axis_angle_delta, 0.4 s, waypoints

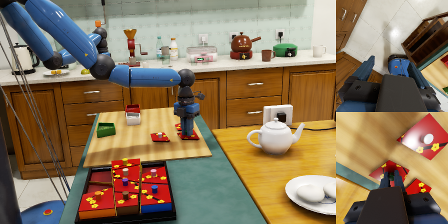R 550 -472 30, 0 0 -100, -32 95 0, 16. L 555 298 167, 0 0 -100, 0 -100 0, 94. Base. Camera -232 -1492 531, 53 79 -31, 82 -57 -5

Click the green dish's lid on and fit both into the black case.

right position: -3.0 3.6 3.4; rotation: 0.00 -0.01 1.00 14.2; gripper: 0.0
left position: 0.0 0.0 0.0
base: 0.0 0.0 0.0
